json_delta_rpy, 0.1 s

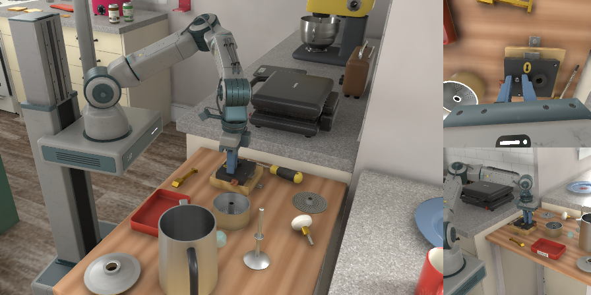R 536 -149 907, 0 1 -100, 4 100 1, 18. Base. Camera 737 -1060 1493, -22 84 -49, 96 26 3

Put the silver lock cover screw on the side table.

{"arm": {"position": {"x": 0.0, "y": -0.1, "z": -1.0}, "rotation": {"roll": -0.2, "pitch": 0.0, "yaw": 0.0}}}
